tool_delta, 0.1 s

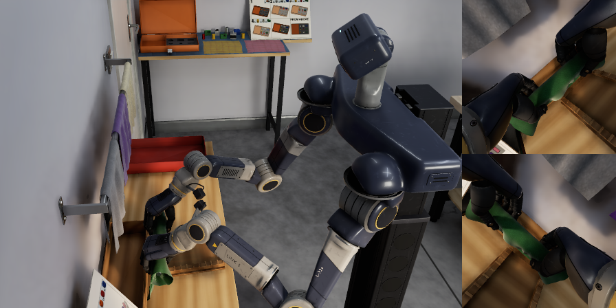R -202 949 1035, -8 98 -16, -92 -14 -37, 14, tips 18 30 124, 21 64 126, 4 56 127, -13 53 123, -28 54 109. L -188 949 917, -11 98 14, 98 13 -15, 14, tips 18 -32 123, 20 -66 126, 3 -58 126, -13 -55 122, -28 -56 110. Base. Camera 1057, 1 54 84, 100 -1 0

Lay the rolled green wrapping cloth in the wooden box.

R497508504500500500486t499522493i499485495m501488495r501497499l501499500 L497491504500500500486t500473489i499520493m501511495r501502499l501501500 B500500500
